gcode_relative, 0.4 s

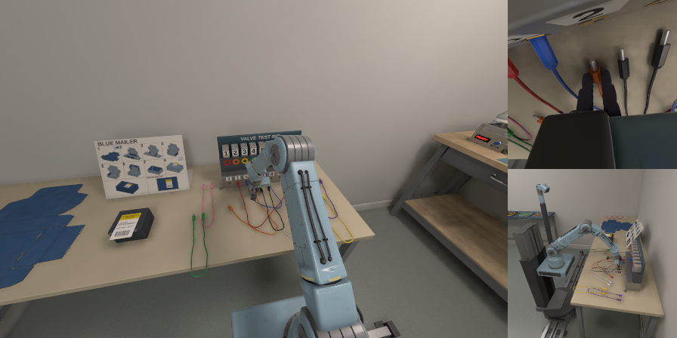R 673 56 22, 26 0 -97, -2 -100 0, 11. Base. Camera 26 170 671, 78 -14 -61, -17 -99 0

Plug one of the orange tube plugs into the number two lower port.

G91 G1 X0.0 Y1.0 Z-2.5 A0.0 B0.3 C0.0 S21.6
